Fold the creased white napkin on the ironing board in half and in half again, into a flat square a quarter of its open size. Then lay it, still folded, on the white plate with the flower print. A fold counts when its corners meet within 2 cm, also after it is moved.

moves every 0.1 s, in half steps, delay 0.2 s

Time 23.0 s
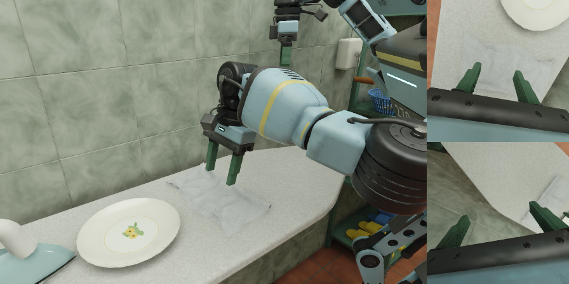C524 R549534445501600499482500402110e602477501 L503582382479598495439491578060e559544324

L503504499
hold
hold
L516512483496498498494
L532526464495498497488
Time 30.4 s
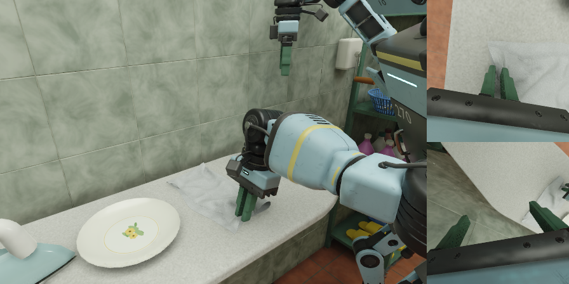C524 R549534445501600499482500402110e602477501 L514604374479598492441494581010e567553313

L493510510
L494510508
L497504507
L493478510
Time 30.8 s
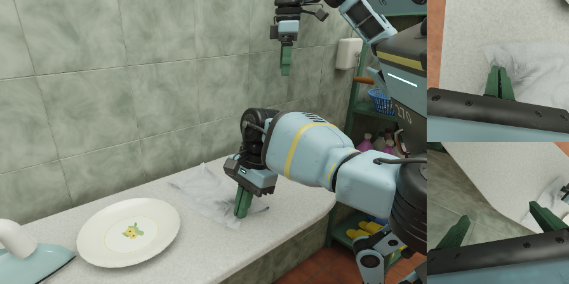C524 R550534445501600500482500402110e602477501 L513604376479597493441493581002e566553315

L489452515
L492456512
hold
hold
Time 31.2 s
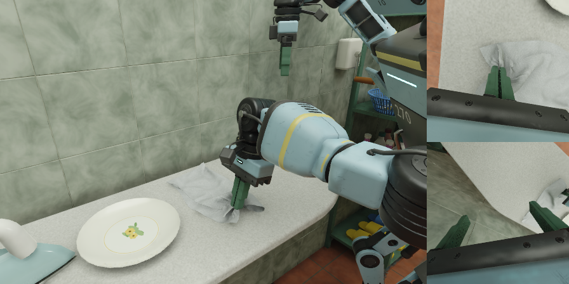C524 R549534445501600499482500402110e602477501 L511597378479598493441493581002e564550317

hold
hold
hold
L500500500
hold
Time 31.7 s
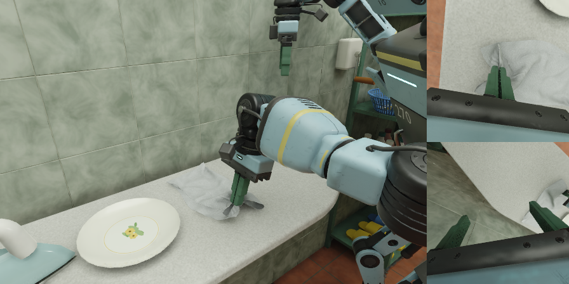C524 R549534445501600499482500402110e602477501 L511597378479598493441493581002e564550317

L491480511
L479452526497498497500
L472438538494498495500
L466440544492500494500
L464448545494500495500
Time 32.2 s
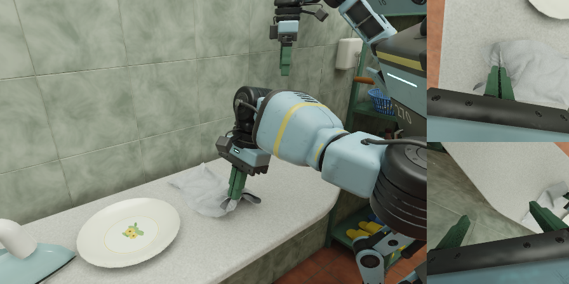C524 R549534445501600500482500402110e602477501 L508590381481598491440495580002e559546324

L463458542
L462472544
L459482547
L456496552
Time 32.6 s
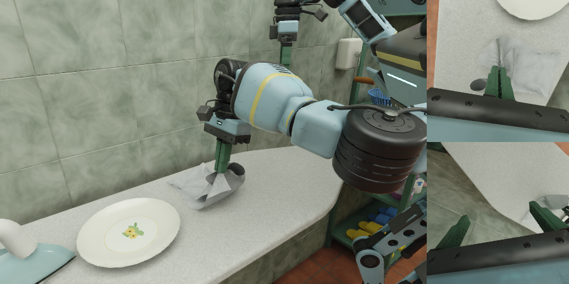C524 R549534445501600500482500402110e602477501 L499579392484598488440500580002e554541338

L454510556
L455524554503500503500
L459532547508500506500
L466542540513500510500
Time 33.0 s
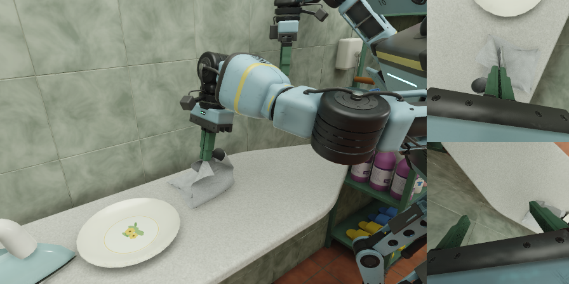C524 R549534445501600500482500402110e602477501 L489581404483598488440499580002e551540354

L471548535515500511500
L477552527515500511500e503526499
L481554522515500511500
L487550514511500509500
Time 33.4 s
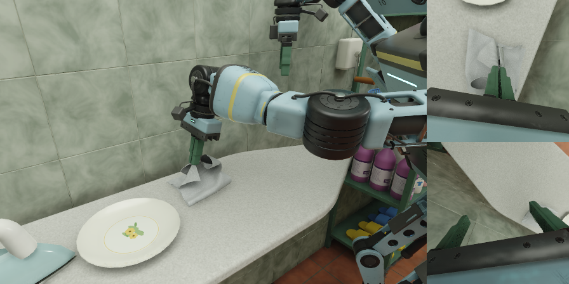C524 R549534445501600500482500402110e602477501 L483589411477597496440489580002e551544359

L492544507
L497534503
L499526502500500500508
L498514504
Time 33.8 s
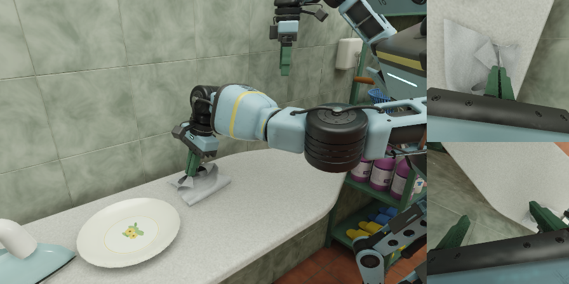C524 R549534445501600500482500402110e602477501 L481599413473596502441481579002e552550358

L495504506500500500512
L494498508
L493496510500500500506
L491482514
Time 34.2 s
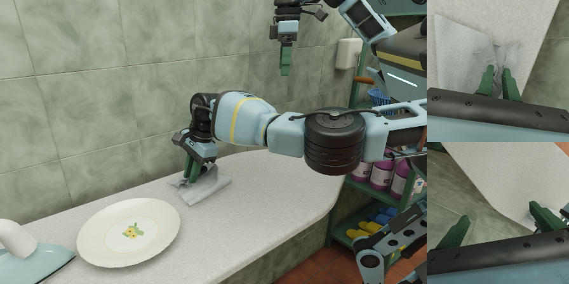C524 R549534445501600500482500402110e602477501 L480601414473596502441481579020e552550360

L489460515500500500521
L505446498493500506500
L533448471482498511500
L553452447475496515513
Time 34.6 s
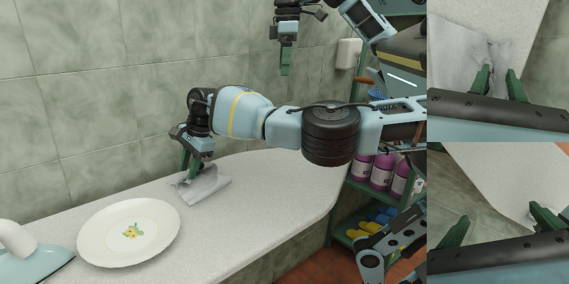C524 R549534445501600500482500402110e602477501 L478596417472596502441481579046e551547363

L563460439473496516500e501478426
L561474444474496512500
L549488456481496509500
L531498470488498508500
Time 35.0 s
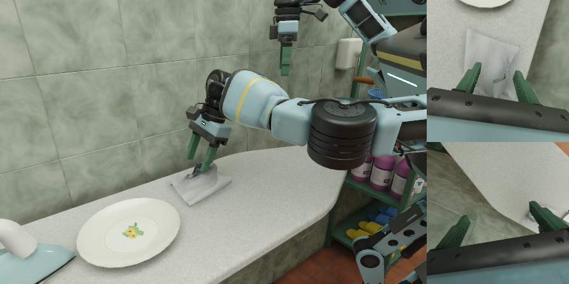C524 R549534445501600499482500402110e602477501 L492586405461590482441490580060e552543348

L514502484494498504500
L504502495
hold
hold
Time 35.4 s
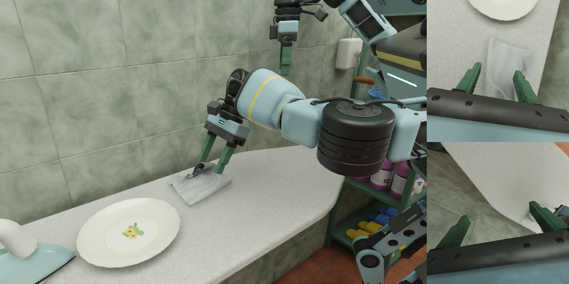C524 R549534445501600499482500402110e602477501 L496586401458588477440493580060e552543344

L501530489501492498487
L500558480500486500482
L501574478500482500500
L500570487500482500500
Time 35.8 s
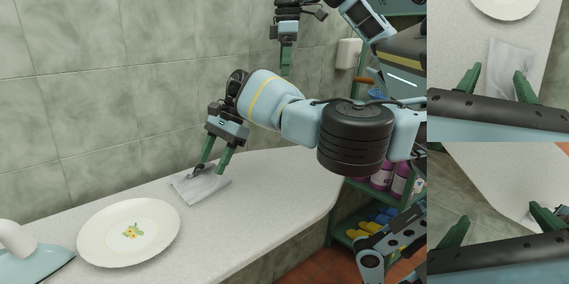C524 R549534445501600499482500402110e602477501 L496590400460588475437493577048e553546344

L501556494
L501536498
L500518500
hold
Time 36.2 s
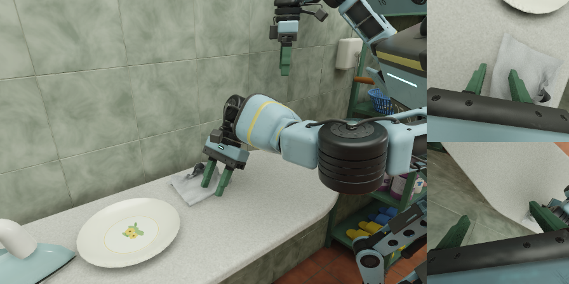C524 R549534445501600499482500402110e602477501 L496603397462588471430493571042e553552345

hold
hold
L498510504501500498490
L494510508501500498479
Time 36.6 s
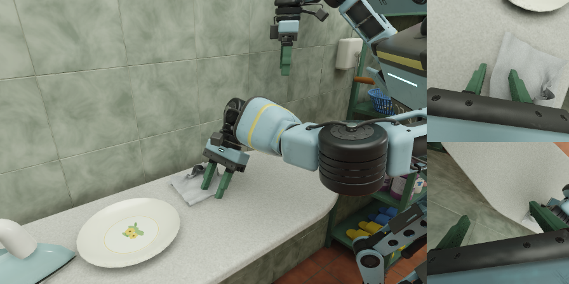C524 R549534445501600499482500402110e602477501 L496603397462588471430493571042e553552345

L490510513502500501500
L485508513504500502487
L485508513
L491508509500500500495
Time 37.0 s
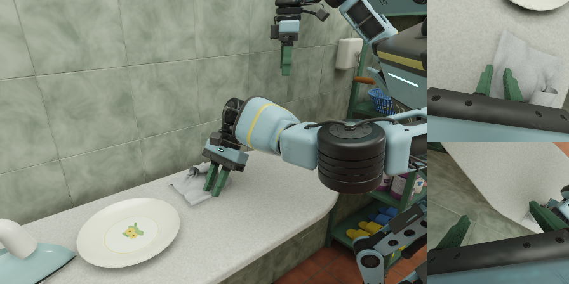C524 R550534445501600500482500402110e602477501 L495603398463588470430494571014e553552347

L491508509500502500495
L491508509
L492508507
L496504505
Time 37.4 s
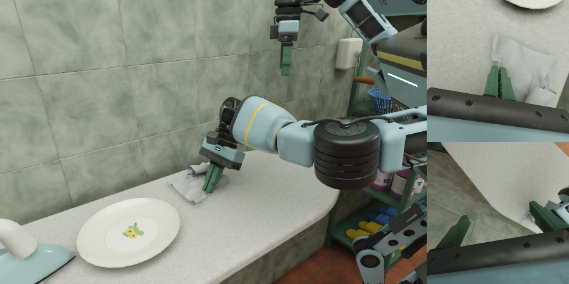C524 R550534445501600500482500402110e602477501 L493603400462588471430493571003e553552349

L496480505
L493452506
L488430512e494458513
L488428516
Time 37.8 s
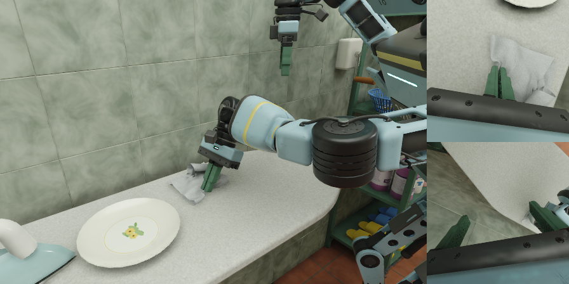C524 R549534445501600500482500402110e602477501 L492600401462588471430493571003e552549350

L492454512
L497486503
L498500499
hold
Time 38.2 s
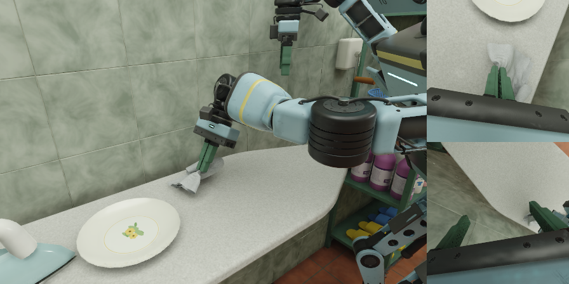C524 R549534445501600499482500402110e602476501 L490589403462588471430493571003e551544353

hold
hold
L489466510
L478430519
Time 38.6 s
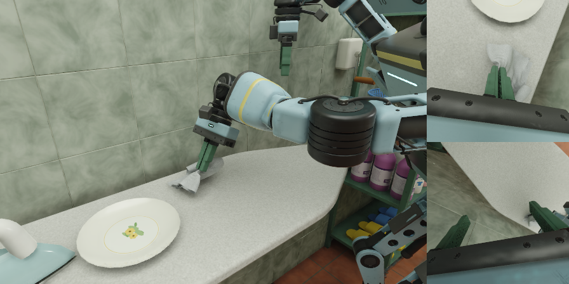C524 R549534445501600500482500402110e602476501 L490589403462588471430493571003e551544353

L473410510497510503500
L471416491493520506500
L458426467492524507500
L444442454492524507500
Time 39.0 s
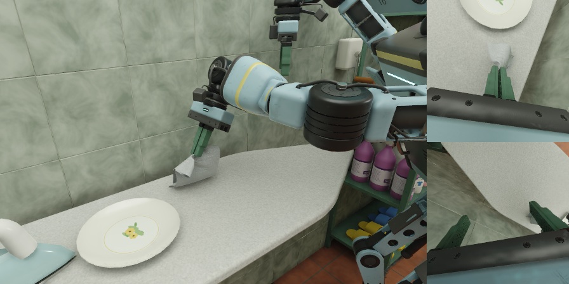C524 R549534445501600499482500402110e602476501 L485574405460587472434494575003e551535357

L433458449492526507500
L429470448492526507500
L427480444492526507500
L427488442492524507500
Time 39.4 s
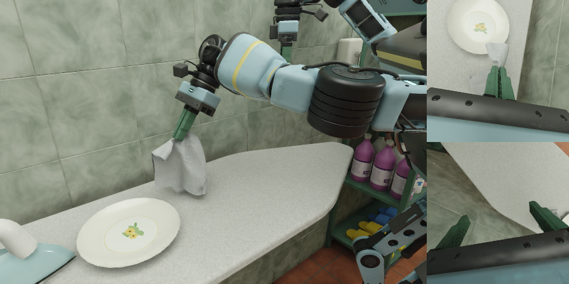C524 R549534445501600499482500402110e602476501 L473563396450583475449495586003e551530352

L426494441491524509500
L428498445492524507500
L441502455493520506500
L459504470496516505500
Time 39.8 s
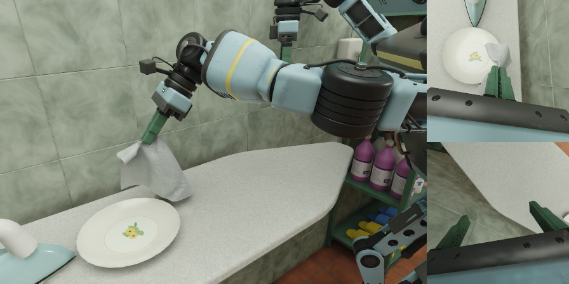C524 R549534445501600500482500402110e602476501 L457560383442579480466499594003e551530350

L480504486
L494502495499502502500
hold
hold
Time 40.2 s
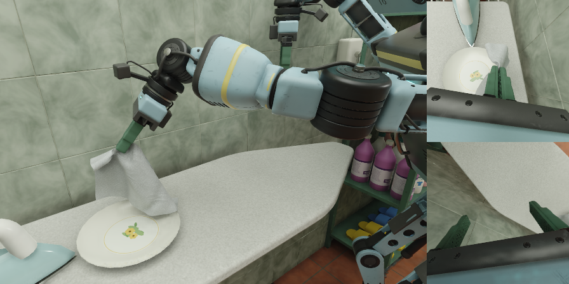C524 R549534445501600500482500402110e602476501 L450561377438577483475500597003e551531351

hold
hold
hold
hold
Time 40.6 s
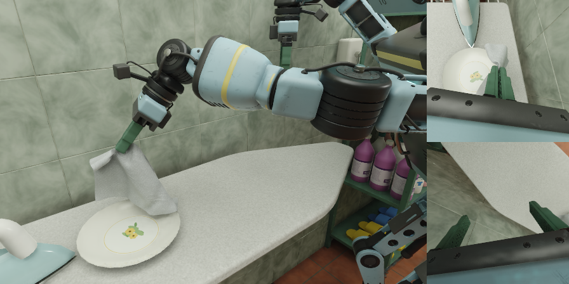C524 R549534445501600500482500402110e602476501 L450561377438577483474501597003e551531351

hold
hold
hold
hold
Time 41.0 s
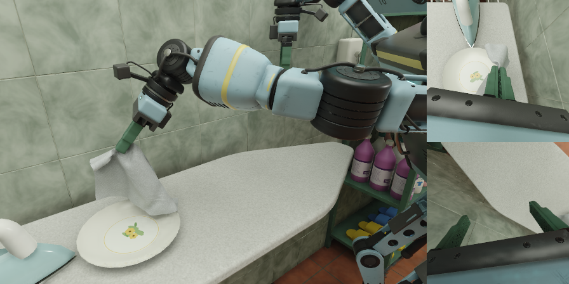C524 R549534445501600500482500402110e602476501 L450561377438577483474500597003e551531351

hold
hold
hold
L502524501
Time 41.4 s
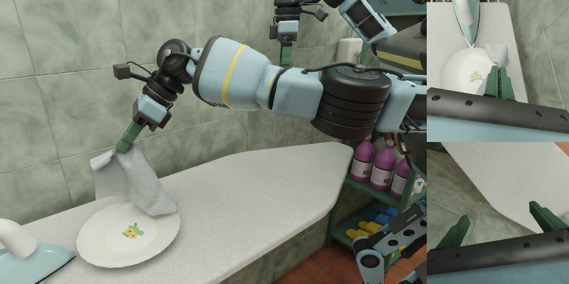C524 R549534445501600500482500402110e602476501 L450561377438577483474500597003e551531351

L506548496e502520477
L510556478507500499500e504524453
L511546457514502498500
L514540440520502496500
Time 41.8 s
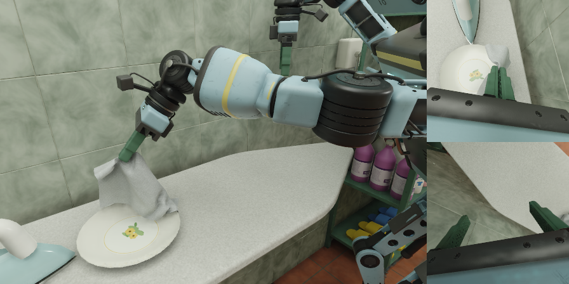C524 R549534445501600499482500402110e602477501 L451569376438577485474499597003e552534346

L516540437525502494500
L514546436529502494500
L512550440529502494500
L513554449527502495500
